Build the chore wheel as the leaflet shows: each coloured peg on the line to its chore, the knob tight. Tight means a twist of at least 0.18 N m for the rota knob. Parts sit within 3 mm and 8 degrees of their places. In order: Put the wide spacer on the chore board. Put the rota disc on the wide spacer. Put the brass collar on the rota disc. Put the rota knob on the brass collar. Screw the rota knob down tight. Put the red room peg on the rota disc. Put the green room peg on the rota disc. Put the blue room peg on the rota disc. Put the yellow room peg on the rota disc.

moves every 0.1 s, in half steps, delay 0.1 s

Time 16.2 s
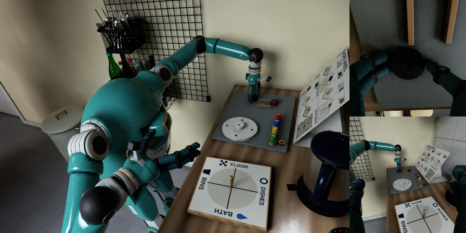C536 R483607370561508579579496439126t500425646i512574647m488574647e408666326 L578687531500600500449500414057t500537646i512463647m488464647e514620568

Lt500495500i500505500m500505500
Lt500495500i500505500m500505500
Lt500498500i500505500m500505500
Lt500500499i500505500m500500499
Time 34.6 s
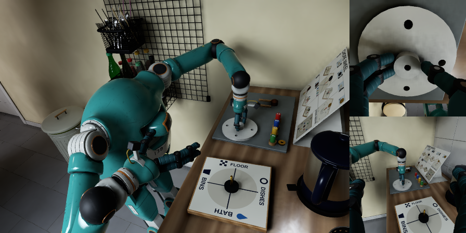C536 R483607370561508579579496439126t500425646i512574647m488574647e408666326 L549683472500600500456500410037t500528645i512473646m488474646e534620545

Lt500501500i500504500m500499500
Li500504501m500499500
Li500501501
Lt500493498i500504498m500507498
Lt500487497i500508497m500511497
Lt500489497
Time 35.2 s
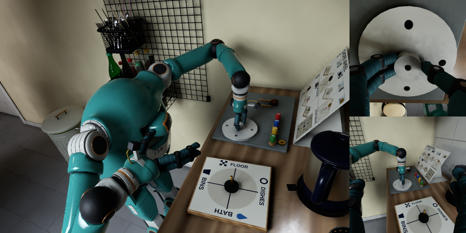C536 R483607370561508579579496439126t500425646i512574647m488574647e408666326 L549683472500600500456500410034t500527645i512477646m488476646e534619545

Lt500488497i500508498m500510498
L500496500t500486496i500510497m500512497
L500484500
L500466496t500485495i500511497m500513496
L495448478500498500500
L487436456t500484495m500514496
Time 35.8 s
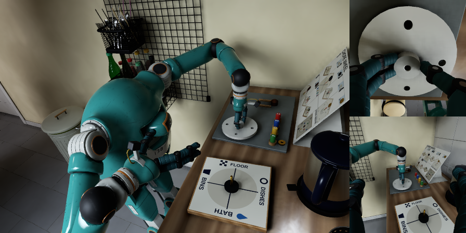C536 R483607370561508579579496439126t500425646i512574647m488574647e408666326 L549679472500600500456500410032t500526645i512478646m488477647e534618545

L482438436500498500500t500482494i500513496m500516495e526480441
L478448421500498500500t500480493i500514496m500517495e529482425
L475460413502496501500t500479492i500515495m500518494e529488416
L475466408500496500500e524490407
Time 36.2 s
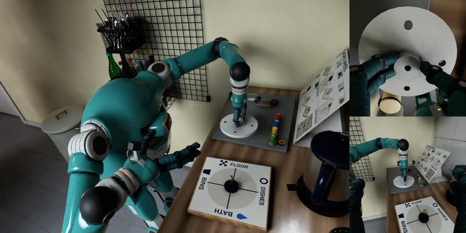C536 R483607370561508579579496439126t500425646i512574647m488574647e408666326 L545667459500600500457500410031t500526645i512478646m488477646e539614533

L473474408500496500500e520492406
L473478408500496500500e512490404
L472482405500496500500
L472482405
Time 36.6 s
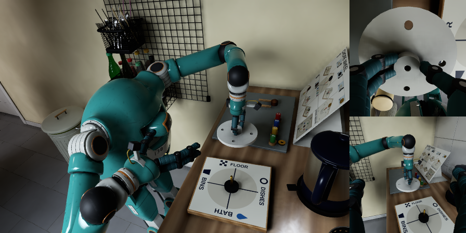C536 R483607370561508579579496439126t500425646i512574647m488574647e408666326 L539661438500600501460501408031t500525645i512478646m488477646e543612512

L472492405500496500500
L472492405
L472496405498496499500
L472502405
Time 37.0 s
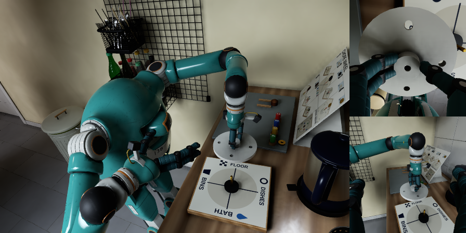C536 R483607370561508579579496439126t500425646i512574647m488574647e408666326 L533658417500600501463501407031t500525645i512478646m488477646e542611490

L473508408498498499500
L477512414498498499500
L482518436
L489520462498498499500
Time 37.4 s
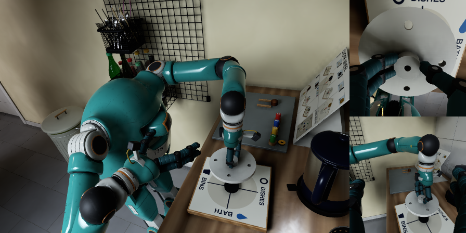C536 R483607370561508579579496439126t500425646i512574647m488574647e408666326 L527660396500600500465500406031t500525645i512478646m488477646e535611470

L496514485
L499504497
hold
hold
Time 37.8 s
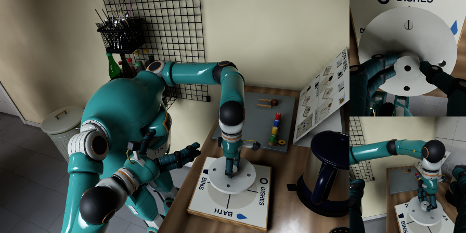C536 R483607371561508579579496439126t500425646i512574647m488574647e408666326 L526663391500600500466500406031t500525645i512478646m488477646e533613465

hold
L500502500502502501500
L500506500
L500508500502500501500
L500508500
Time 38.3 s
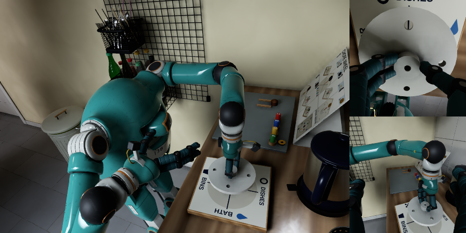C536 R483607370561508579579496439126t500425646i512574647m488574647e408666326 L526663391500600501465500406031t500525645i512478646m488477646e533613465

L500506500i500514496m500519494
L500506500
L500506500
L500506500
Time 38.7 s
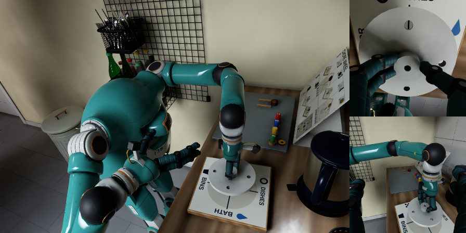C536 R483607370561508579579496439126t500425646i512574647m488574647e408666326 L526665391499600501465501406031t500525645i512478646m488477647e533614465

hold
hold
L500500500
hold
L500502500
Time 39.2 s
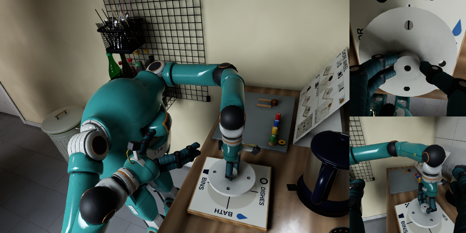C536 R483607370561508579579496439126t500425646i512574647m488574647e408666326 L526666391499600501465501406031t500525645i512478646m488477647e533615465

L500516500
L500534500
L500542500
L499540502
